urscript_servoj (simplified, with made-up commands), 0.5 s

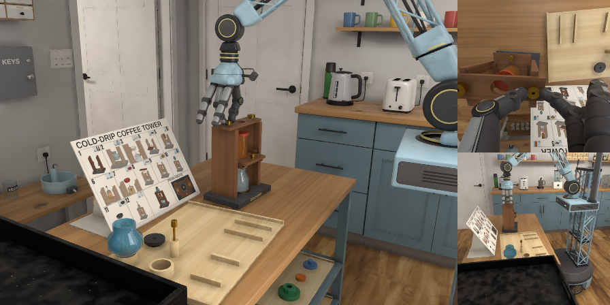R joints 7 26 19 102 -9 53 -68, 703 89 1101, 1 2 -100, 13 99 2, 23, tips 0 -25 176, 30 111 168, 0 21 178, -30 109 169. Torso joints 548. Camera 105 1268 1358, 43 -86 -28, -89 -45 1
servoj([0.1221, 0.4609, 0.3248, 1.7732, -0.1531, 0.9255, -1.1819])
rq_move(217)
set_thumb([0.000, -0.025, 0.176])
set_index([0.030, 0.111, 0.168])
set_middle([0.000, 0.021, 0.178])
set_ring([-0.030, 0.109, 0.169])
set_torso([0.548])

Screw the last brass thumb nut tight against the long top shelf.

servoj([-0.0419, 0.4411, 0.1164, 1.7803, -0.0517, 0.9035, -0.3474])
rq_move(242)
set_thumb([0.000, -0.021, 0.174])
set_index([0.030, 0.114, 0.165])
set_middle([0.000, 0.013, 0.176])
set_ring([-0.030, 0.106, 0.170])
